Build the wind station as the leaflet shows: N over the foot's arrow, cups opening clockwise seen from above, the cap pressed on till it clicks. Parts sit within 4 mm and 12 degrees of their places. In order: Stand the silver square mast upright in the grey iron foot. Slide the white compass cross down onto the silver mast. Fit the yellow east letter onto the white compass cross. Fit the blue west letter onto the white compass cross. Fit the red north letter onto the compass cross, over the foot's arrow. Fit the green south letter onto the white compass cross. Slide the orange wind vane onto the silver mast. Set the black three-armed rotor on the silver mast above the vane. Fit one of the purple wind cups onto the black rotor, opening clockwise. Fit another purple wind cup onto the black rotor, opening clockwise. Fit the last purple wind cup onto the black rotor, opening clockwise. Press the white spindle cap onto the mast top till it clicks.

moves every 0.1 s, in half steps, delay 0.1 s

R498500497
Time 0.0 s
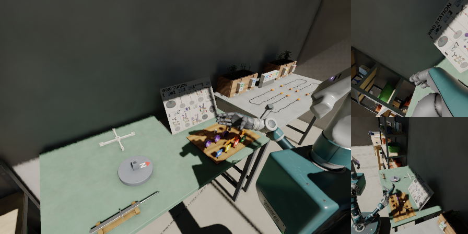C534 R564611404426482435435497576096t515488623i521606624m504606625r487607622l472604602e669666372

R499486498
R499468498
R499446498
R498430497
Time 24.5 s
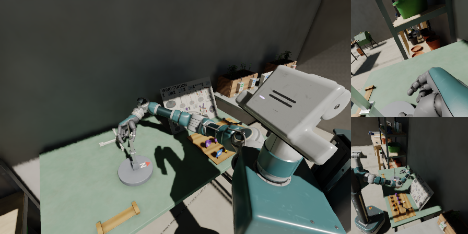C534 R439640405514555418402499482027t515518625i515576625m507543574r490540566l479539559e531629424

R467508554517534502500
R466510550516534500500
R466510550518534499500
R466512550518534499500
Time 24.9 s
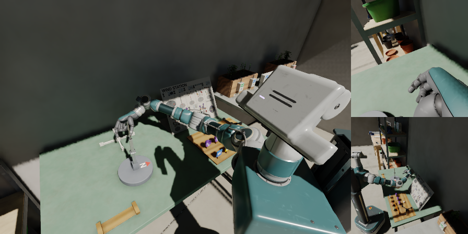C534 R431643416497564423400499503031t515515625i515579625m506543574r490540566l479539559e533627425

R466514550518534499500
R465516548517532497500
R466516545516530495500
R467518542515530494500
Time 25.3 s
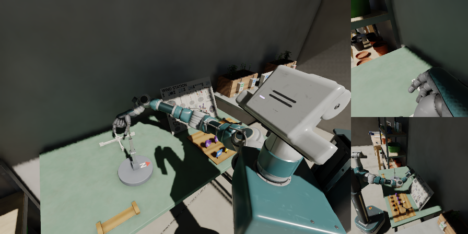C534 R423646427482573434404500526031t515515625i515579625m506543574r490540566l479539559e532626425

R470522540513528495500
R474524538511524496500
R479528531510520497500
R483530522508516498500
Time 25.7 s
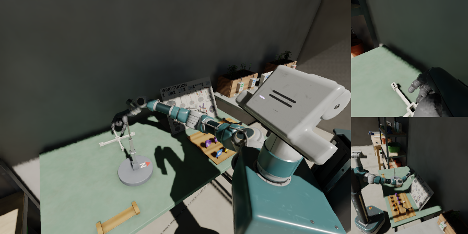C534 R416651437473579444410500544031t515515625i515579625m506543574r490540566l479539559e529624424

R489532513506512499500
R496530505
R502522499502502499500
hold
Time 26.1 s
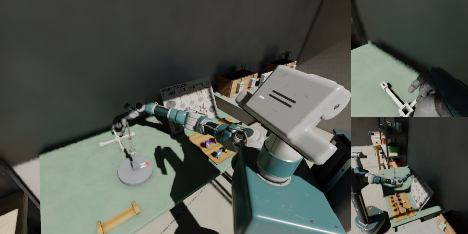C534 R414659440470581449413500550031t515515625i515579625m506543574r490540566l479539559e527626422

R502500496
hold
hold
R500514496
R498530492501500502500e494508494
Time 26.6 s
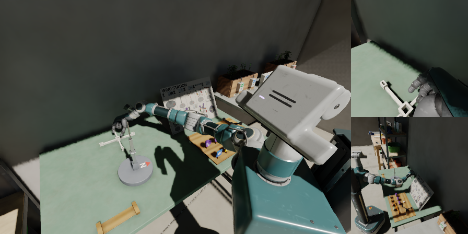C534 R414659440470581449413500550031t515515625i515579625m506543574r490540566l479539559e527626422

R499538494
R501534497
R502528496
R501520495
